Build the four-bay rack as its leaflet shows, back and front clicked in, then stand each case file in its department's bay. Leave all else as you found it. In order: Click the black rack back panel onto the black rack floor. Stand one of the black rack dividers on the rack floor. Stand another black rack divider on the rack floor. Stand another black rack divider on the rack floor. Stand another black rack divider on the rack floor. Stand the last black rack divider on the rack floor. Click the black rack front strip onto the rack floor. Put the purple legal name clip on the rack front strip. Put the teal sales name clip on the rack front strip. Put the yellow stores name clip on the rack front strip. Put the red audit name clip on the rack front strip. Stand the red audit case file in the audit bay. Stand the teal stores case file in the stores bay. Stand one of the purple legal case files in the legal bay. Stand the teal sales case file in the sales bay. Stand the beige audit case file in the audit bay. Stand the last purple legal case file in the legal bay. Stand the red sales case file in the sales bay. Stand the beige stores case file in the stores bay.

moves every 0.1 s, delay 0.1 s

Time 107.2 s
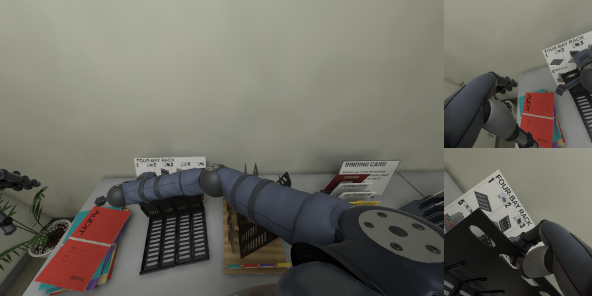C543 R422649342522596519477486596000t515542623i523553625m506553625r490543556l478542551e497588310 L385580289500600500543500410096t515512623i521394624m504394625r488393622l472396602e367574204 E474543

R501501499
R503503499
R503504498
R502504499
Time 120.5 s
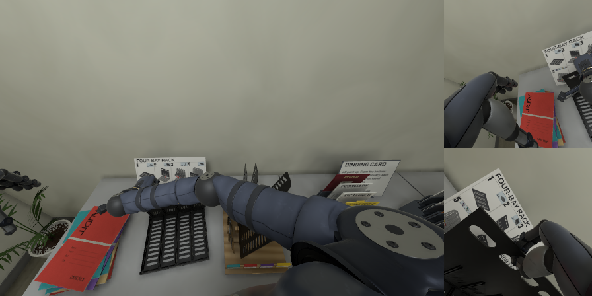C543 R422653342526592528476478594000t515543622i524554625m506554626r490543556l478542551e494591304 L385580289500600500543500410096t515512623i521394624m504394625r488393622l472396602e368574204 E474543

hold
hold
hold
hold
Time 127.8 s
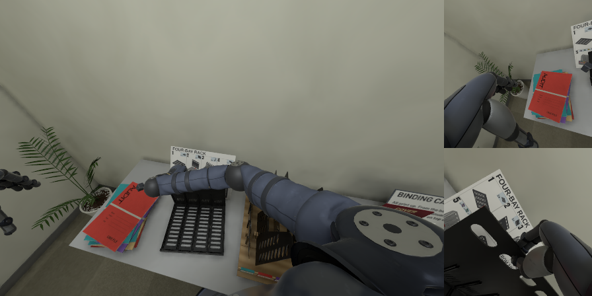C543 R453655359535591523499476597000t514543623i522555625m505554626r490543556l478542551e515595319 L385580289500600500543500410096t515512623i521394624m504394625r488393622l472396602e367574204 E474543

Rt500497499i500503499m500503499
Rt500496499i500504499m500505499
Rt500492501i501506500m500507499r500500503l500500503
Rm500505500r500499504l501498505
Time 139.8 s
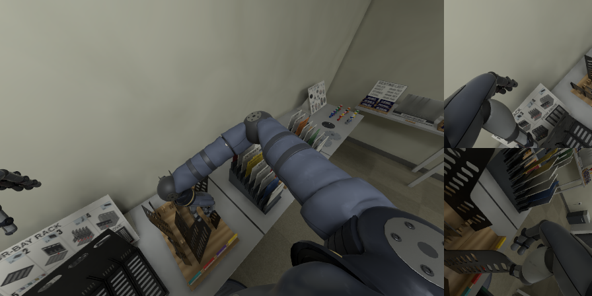C543 R482646309506593463572522566020t515529624i524564625m506564625r490541566l479539559e527561335 L385581289500600500543500410096t515512623i521394624m504394625r488393622l472396602e367574204 E474543

hold
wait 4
R501499500
hold
hold
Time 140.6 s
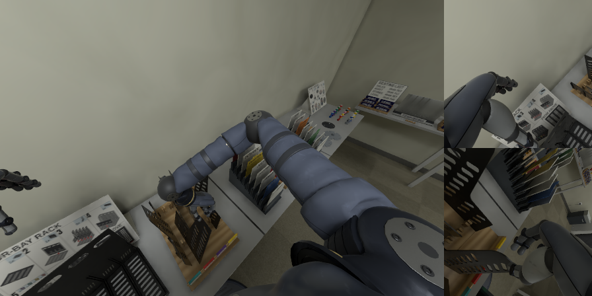C543 R482646309506593463572522566020t515529624i524564625m506564625r490541566l479539559e528560335 L385580289500600500543500410096t515512623i521394624m504394625r488393622l472396602e367574204 E474543

R500500500
R499504500
R497510500501500501500
R496515500
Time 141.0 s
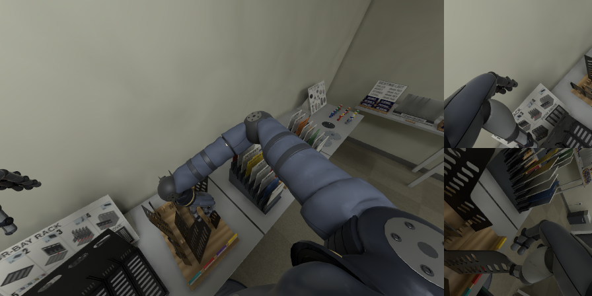C543 R482647309506593463572522566020t515529624i524564625m506564625r490541566l479539559e527561335 L385580289500600500543500410096t515512623i521394624m504394625r488393622l472396602e367574204 E474543

R495517498501501500500
R495519496
R496519496
R497514497
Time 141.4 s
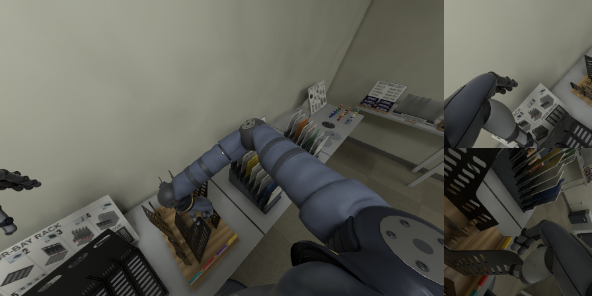C543 R480655308505593464572521566020t515529624i524564625m506564625r490541566l479539559e524566334 L385580289500600500543500410096t515512623i521394624m504394625r488393622l472396602e367574204 E474543

R499506499
hold
hold
R500500500t500505500i500496500m500495500
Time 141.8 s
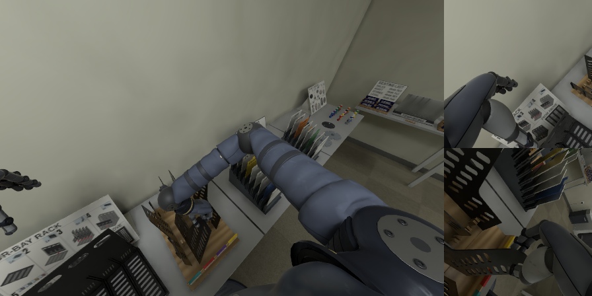C543 R479658308505593464572521566020t515529624i524564625m506564625r490541566l479539559e523568333 L385580289500600500543500410096t515512623i521394624m504394625r488393622l472396602e367574204 E474543

hold
Ri500495500m500495500
Rt500504500i500495500m500494500
Rt500503500i500495500m500495500
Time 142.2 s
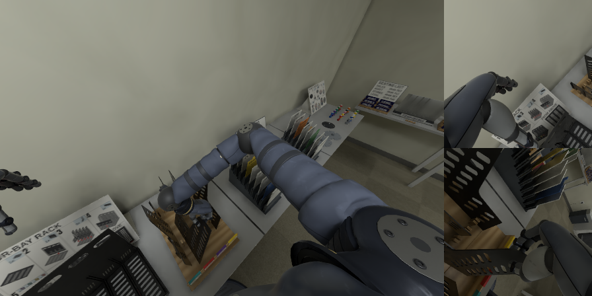C543 R479658308505593464572521566011t515534624i524560625m506559626r490541566l479539559e523568333 L385580289500600500543500410096t515512623i521394624m504394625r488393622l472396602e367574204 E474543

Rt500503500i500495500m500494500
Rt500504500i499495500m500494499
Rt500504500i499495500
Rt500502500i500495500m500499500
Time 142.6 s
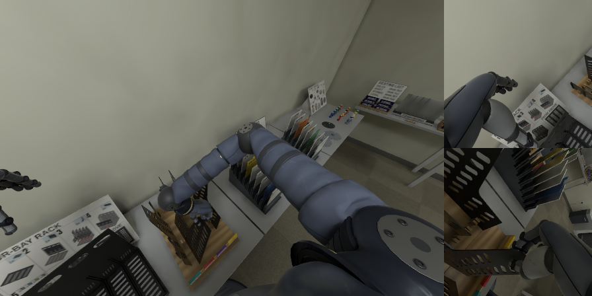C543 R479658308505593464572521566001t515537624i524554626m506553626r490541566l479539559e523568333 L385580289500600500543500410096t515512623i521394624m504394625r488393622l472396602e367574204 E474543

Rt502513495i499494497m499494496r500500499l500500499
Rt504527487i497488493m499487492r500500497l501500497
Rt505536479i495484490m498482488
Rt505534481m498483490r500500497
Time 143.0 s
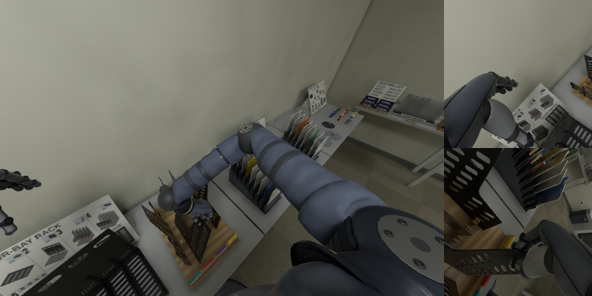C543 R479658308505593464572521566000t516540624i524552625m508552625r490541564l479539558e523568333 L385580289500600500543500410096t515512623i521394624m504394625r488393622l472396602e367574204 E474543

Rt504534481i495483492m496482489r500500497l501500498
Rl500500498
Rr500500497l500500498
Rr500500497l500500498
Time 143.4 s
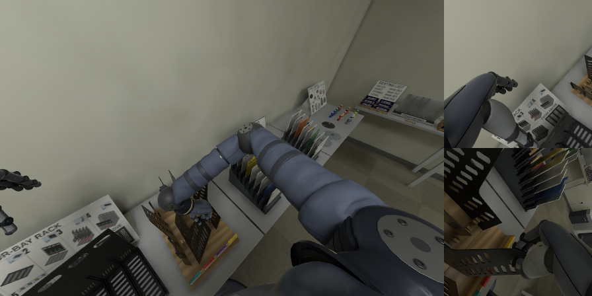C543 R479658308505593464572521566000t515540623i523552625m507552625r490540561l479539555e523568333 L385580289500600500543500410096t515512623i521394624m504394625r488393622l472396602e367574204 E474543

hold
Rr500501497l500501498
R502493501
R503483502
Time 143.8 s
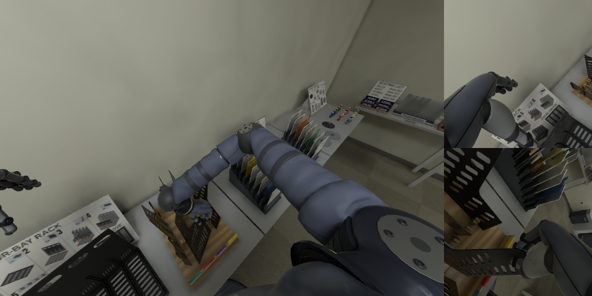C543 R479657308505593464572521566000t515540623i522552625m506552625r490541558l479540553e523568333 L385580289500600500543500410096t515512623i521394624m504394625r488393622l472396602e367574204 E474543

R505476504e506481505
R506473505i497482491r499501499l500501499
R506473507
R507475510501500500500
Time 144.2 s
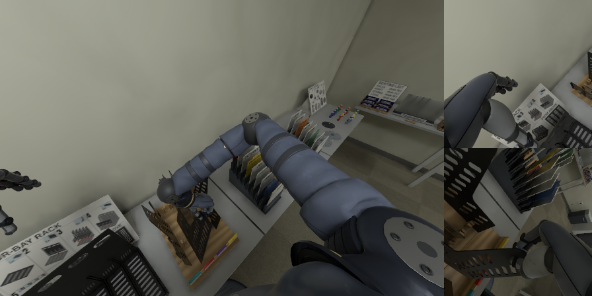C543 R481647310505593465572521566000t515540623i522552625m506552625r490542557l478541552e526562335 L385580289500600500543500410096t515512623i521394624m504394625r488393622l472396602e367574204 E474543

R506477513502497499500
R503478514502493499500
R499476513502489499500
R496472511503485498500
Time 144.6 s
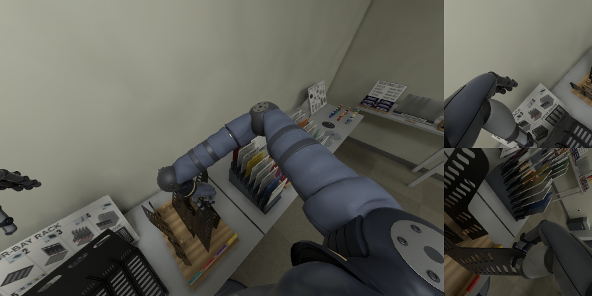C543 R483637315508594467567519572000t515540623i523552625m506551624r490542556l478541551e530554336 L385580289500600500543500410096t515512623i521394624m504394625r488393622l472396602e367574204 E474543

R494470510503483498500
R493470510503483498500
R493469510503482498500e496475496
R493469510503482498500e498475496
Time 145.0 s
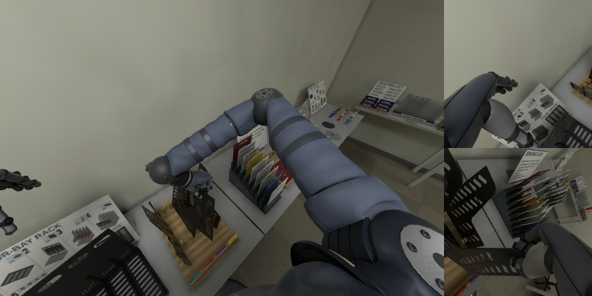C543 R481624320519595475547514587000t515540623i523552625m506551624r490542556l478541551e530545336 L385580289500600500543500410096t515512623i521394624m504394625r488393622l472396602e367574204 E474543

R494470510503482498500e501476496
R494470510503482498500e503477496
R494469510503483498500e505477496
R495469509503483499500
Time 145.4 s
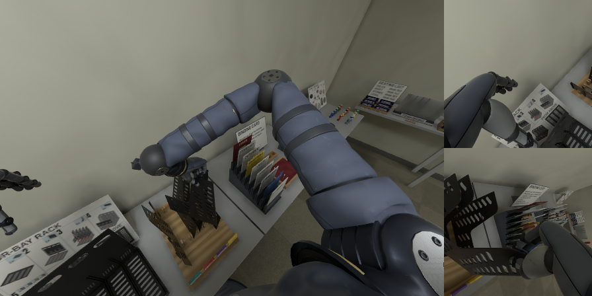C543 R479610325527595486522508597000t515540623i523552625m506551624r490542556l478541551e530534334 L385581289500600500543500410096t515512623i521394624m504394625r488393622l472396602e367574204 E474543

R495470509503482499500
R495469510504482500500
R495469510504482500500m498483490r500501499
R495470510503482500500
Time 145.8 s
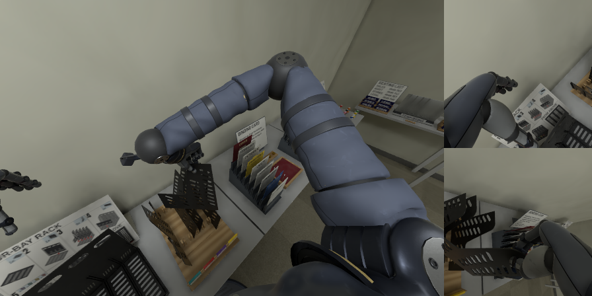C543 R476597330531595499495503600000t515540623i523552625m506551624r490542556l478541551e534525333 L385581289500600500543500410096t515512623i521394624m504394625r488393622l472396602e367574204 E474543

R495470509503482500500
R495469510504483501500e518483494
R495469509504483501500e519484494
R495470509503483500500e521488496
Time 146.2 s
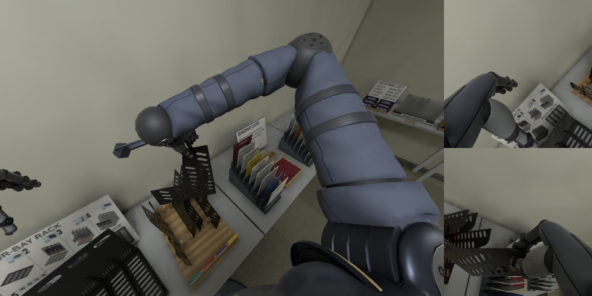C543 R474584335529595512469498595000t515540623i523552625m506551624r490543556l478541551e541518330 L385580289500600500543500410096t515512623i521394624m504394625r488393622l472396602e367574204 E474543

R496474508503485500500e518491497
R497479507502488500500e515494497
R498486505501492501500
hold
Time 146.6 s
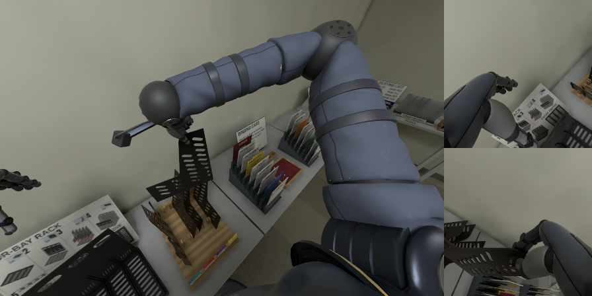C543 R472573339526594521449494586000t515540623i523552625m506551625r490543556l478541551e549514329 L385580289500600500543500410096t515512623i521394624m504394625r488393622l472396602e367574204 E474543

hold
hold
hold
hold
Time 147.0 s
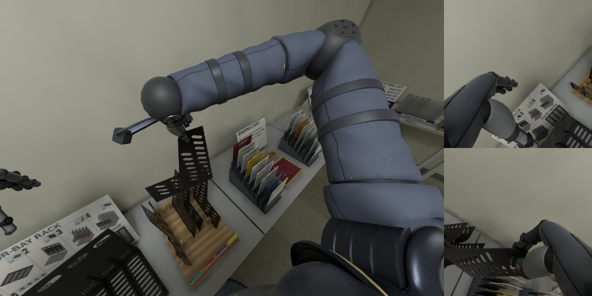C543 R472572339525594522448494585000t515540623i523552625m506551625r490543556l478541551e550514329 L385580289500600500543500410096t515512623i521394624m504394625r488393622l472396602e367574204 E474543

R501500499
hold
hold
Rt503534481
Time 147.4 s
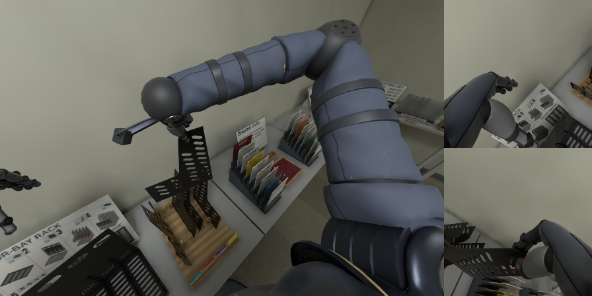C543 R472573339525594522448494585000t515540623i523552625m506551625r490543556l478541551e550514329 L385580289500600500543500410096t515512623i521394624m504394625r488393622l472396602e367574204 E474543

hold
hold
B500500504
B500500512
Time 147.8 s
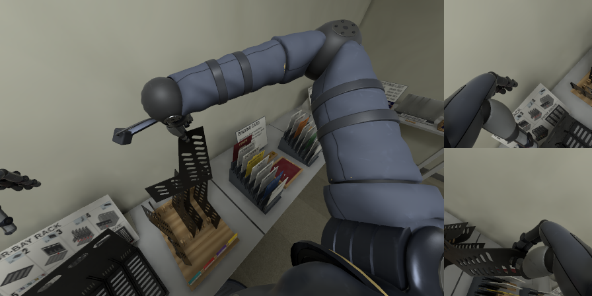C543 R472573339525594522448494585000t515540623i523552625m506551625r490543556l478541551e550514329 L385580289500600500543500410096t515512623i521394624m504394625r488393622l472396602e367574204 E474543

B500500522
L499500498 B500500531
R498499498 B500500540
B500500548
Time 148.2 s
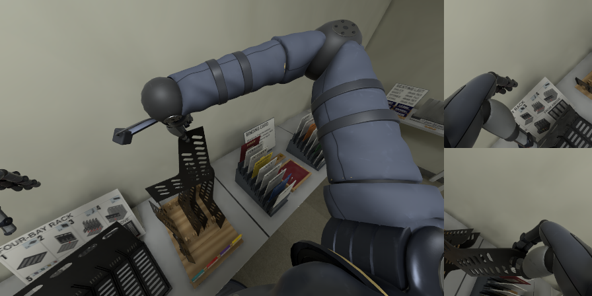C543 R472573339525594522448494585000t515540623i523552625m506551625r490543556l478541551e552514328 L385580289500600500543500410096t515512623i521394624m504394625r488393622l472396602e367574206 E474543

R498500499 L499500499 B500500554
B500500560
R500499499500499500500 B500500566
R500499499 L500500499 B500500571
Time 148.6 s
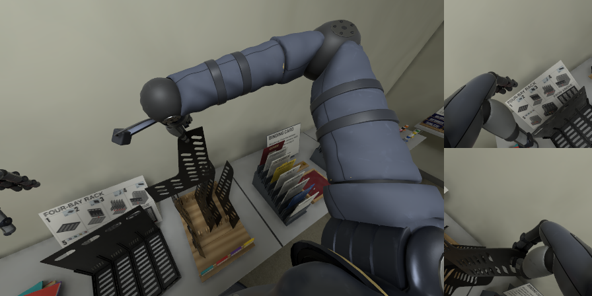C543 R472573339525594522448494585000t515540623i523552625m506551625r490543556l478541551e553514327 L385580289500600500543500410096t515512623i521394624m504394625r488393622l472396602e367574207 E474543

B500500575
L500499498 B500500578
B500500580
B500500581
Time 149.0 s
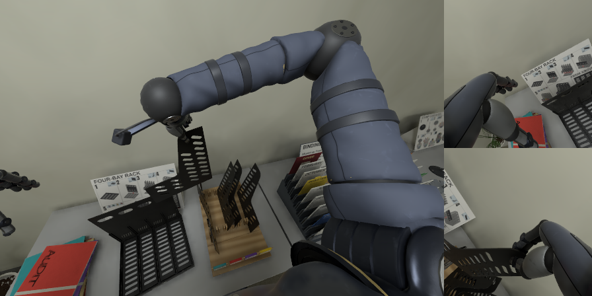C543 R472573339525594522448494585000t515540623i523552625m506551625r490543556l478541551e553514327 L385580289500600500543500410096t515512623i521394624m504394625r488393622l472396602e367574208 E474543

B500500581
B500500580
B500500578
B500500575
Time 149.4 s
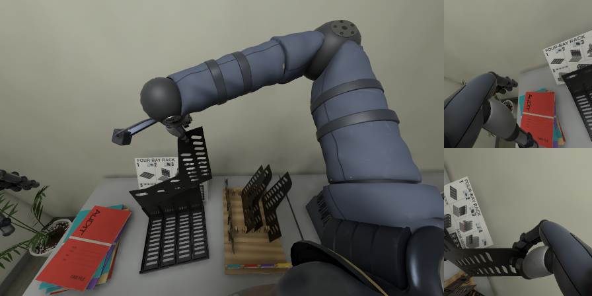C543 R472573339525594522448494585000t515540623i523552625m506551625r490543556l478541551e553514327 L385580289500600500543500410096t515512623i521394624m504394625r488393622l472396602e367574208 E474543

B500500571
Rm498484491 B500500565
L501500500 B500500559
B500500553
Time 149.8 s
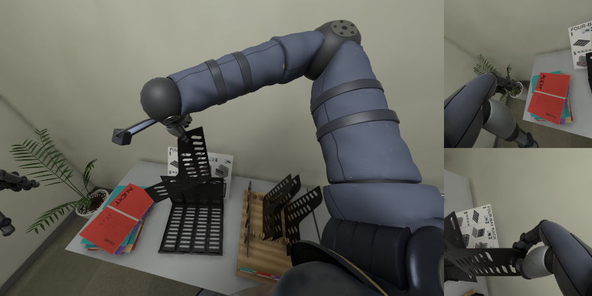C543 R472573339525594522448494585000t515540623i523552625m507551625r490543556l478541551e553514328 L385580289500600500543500410096t515512623i521394624m504394625r488393622l472396602e367574207 E474543

B500500546
B500500538
L501500501 B500500529
R502499501 B500500521
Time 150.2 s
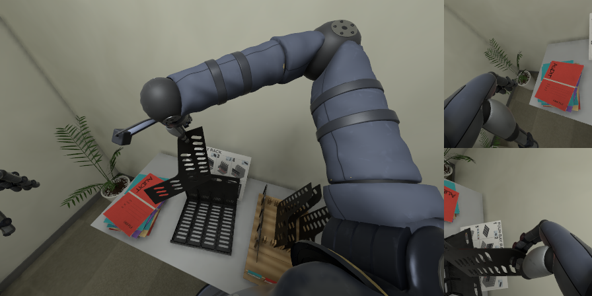C543 R472573339525594522448494585000t515540623i523552625m507551625r490543556l478541551e551514328 L385580289500600500543500410096t515512623i521394624m504394625r488393622l472396602e367574205 E474543

L502499501 B500500512
R502500501500501500500 L502499501
R502500500
hold
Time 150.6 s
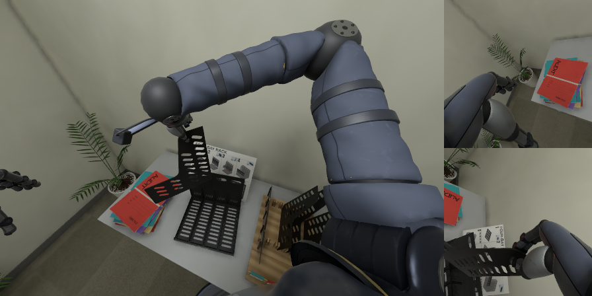C543 R472573339525594522448494585000t515540623i523552625m507551625r490543556l478541551e550514329 L385580289500600500543500410096t515512623i521394624m504394625r488393622l472396602e367574204 E474543

hold
Rt503533482i497483492m498483490
hold
hold
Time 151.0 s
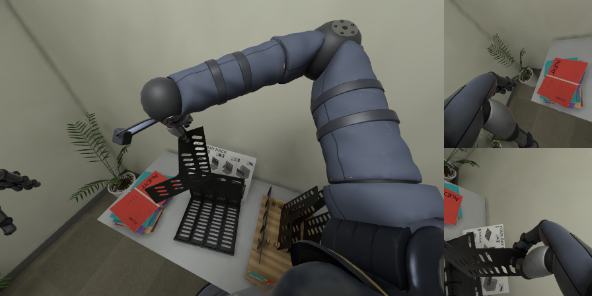C543 R472573339525594522448494585000t514540623i521553625m506551625r490543556l478541551e550514329 L385580289500600500543500410096t515512623i521394624m504394625r488393622l472396602e367574204 E474543

Ri498480490m499484491
hold
hold
R496507501500495500500i497482492
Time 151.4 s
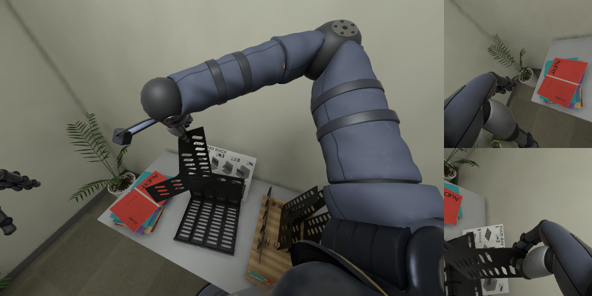C543 R472573339525594522448494585000t515540623i523552625m506551625r490543556l478541551e550514329 L385580289500600500543500410096t515512623i521394624m504394625r488393622l472396602e367574204 E474543

R491515503499490501500i497484492m498483490
R488522505499485502500
R486525507499482502500t503533482i498481490
R486527507499481502500i500478488
